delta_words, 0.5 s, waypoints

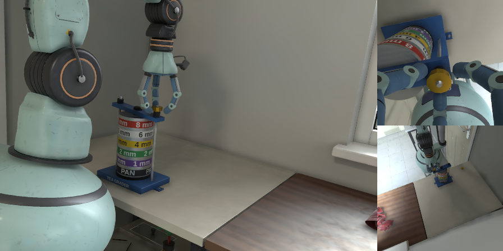R -67 187 960, 1 100 0, 24 0 -97, 36, tips 0 -26 146, 23 13 147, -23 13 147. Base. Camera 1168, 2 23 97, 100 -10 0

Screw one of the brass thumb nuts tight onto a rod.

R left 1 away 1 ccw 4 close 11t500506500i493497500m505497500
